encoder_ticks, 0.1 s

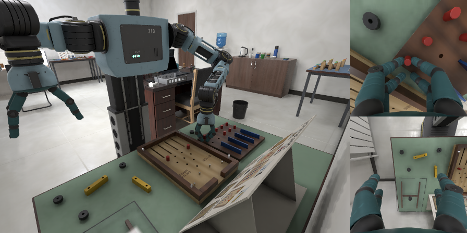R joints 83 111 -77 134 96 -92 -67, 289 -410 1079, 0 0 -100, 0 100 0, 112, tips 19 -66 131, 19 66 131, -19 66 131, -19 -66 131. L joints 49 48 -90 113 51 -74 -69, 341 157 813, 0 0 -100, 76 64 0, 11, tips 19 12 132, 19 -16 131, -19 -13 131, -19 11 131. Torso joints 780. Base. Camera 786 -434 1256, -68 61 -41, 67 74 -2
2988,3315,1171,3572,3141,996,1286,112,19,-66,131,19,66,131,-19,66,131,-19,-66,131,2608,2598,1019,3339,2634,1210,1265,11,19,12,132,19,-16,131,-19,-13,131,-19,11,131,780,0,0,2048

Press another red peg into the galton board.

2988,3315,1170,3572,3140,996,1286,112,19,-66,131,19,66,131,-19,66,131,-19,-66,131,2622,2609,1029,3367,2650,1188,1270,10,19,8,129,19,-10,129,-19,-8,129,-19,4,128,780,0,0,2048
